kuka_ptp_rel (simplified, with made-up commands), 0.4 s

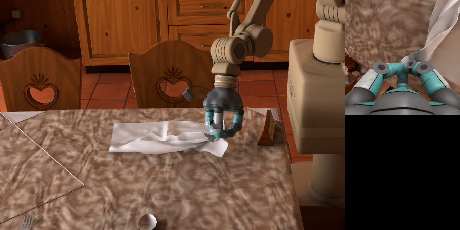R joints -50 42 137 14 64 152, 424 543 844, 11 48 -87, -23 -84 -49, 1, tips 0 -9 112, 9 5 112, -10 6 112. Torso joints 12. Camera 424 1849 1603, 8 -88 -47, -100 -7 -5

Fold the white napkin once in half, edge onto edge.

PTP_REL {A1 5.78, A2 -3.95, A3 10.19, A4 8.18, A5 -2.88, A6 -6.26}
GRIP(0.0)
